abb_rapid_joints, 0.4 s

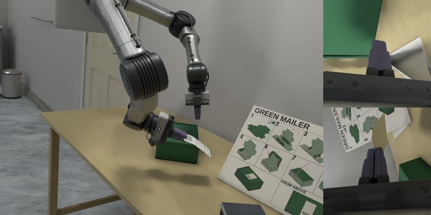R joints 39 46 -112 111 -46 -90 33, 374 -245 155, 95 -13 -27, -26 4 -96, 0. L joints 76 7 -120 87 64 -58 -6, 468 -29 169, 17 -3 -99, 97 -18 17, 0. Torso joints 541. Base. Camera 159 -1278 542, 12 96 -27, 99 -9 11
T_ROB_R: MoveAbsJ [38.7,46.4,-112.0,110.6,-46.0,-90.3,32.8], vmax, fine, tool0;
T_ROB_R: g_MoveTo 0.4;
T_ROB_L: MoveAbsJ [76.0,6.5,-119.6,87.0,64.0,-57.7,-6.5], vmax, fine, tool0;
T_ROB_L: g_MoveTo 0.0;
Set_torso [541.5];
Set_base [0.0,0.0,0.0];

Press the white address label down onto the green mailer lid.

T_ROB_R: MoveAbsJ [36.3,32.9,-108.6,107.3,-43.3,-98.7,25.6], vmax, fine, tool0;
T_ROB_R: g_MoveTo 0.0;
T_ROB_L: MoveAbsJ [75.9,6.5,-119.6,86.9,64.0,-57.6,-6.5], vmax, fine, tool0;
Set_base [0.1,-0.1,0.0];
